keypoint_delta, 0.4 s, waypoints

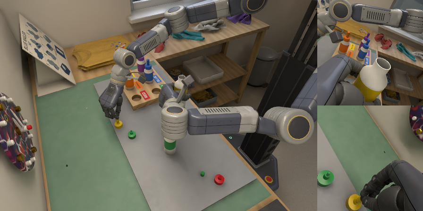R -184 653 588, 0 100 0, -55 0 -84, 0, tips 15 42 124, 24 51 126, 7 52 125, -10 40 65, -21 40 59. L 79 499 556, 60 50 63, 73 0 -69, 18, tips 15 -27 124, 24 -59 125, 7 -62 124, -10 -43 56, -22 -42 51. Base. Camera 731, -1 71 70, 100 1 0

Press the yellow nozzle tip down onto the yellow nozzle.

R500514500t500505499i500497499m499498499r500500496l500500496 L501500500488499511510499490t501491498i499503499m499506497r500500500l501501501 B500500500
